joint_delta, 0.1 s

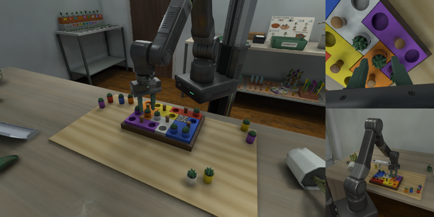R joints -29 41 94 1 44 -58, 497 174 85, 0 1 -100, 100 -5 0, 40. Torso joints 416. Base. Camera 715 707 454, -40 -74 -54, -88 48 0

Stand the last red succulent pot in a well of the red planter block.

R508470491500540492500 B500500500
